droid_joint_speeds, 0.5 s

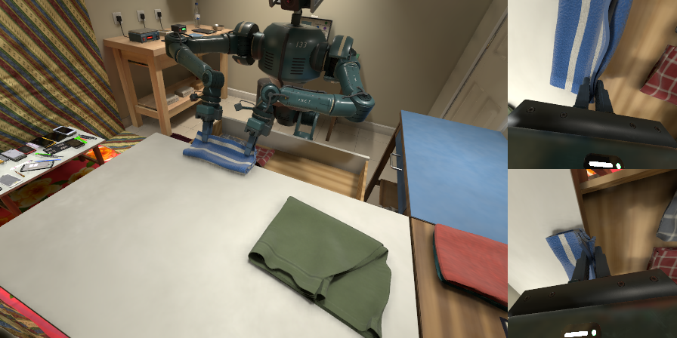R joints 91 39 -99 103 -109 73 -23, 519 -149 794, 33 1 -94, -94 -2 -33, 12. L joints 76 23 -79 95 62 -81 -21, 524 28 795, 33 -15 -93, -94 0 -33, 12. Torso joints 257. Base. Camera 1177 286 1275, -74 -26 -62, -39 92 7

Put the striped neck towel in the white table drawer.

[-0.14, 0.11, -0.11, 0.28, -0.34, -0.09, 0.26, 0.92, -0.16, 0.05, -0.12, 0.25, -0.27, 0.05, 0.26, 0.92, 0.000, 0.000, 0.000, 0.000]
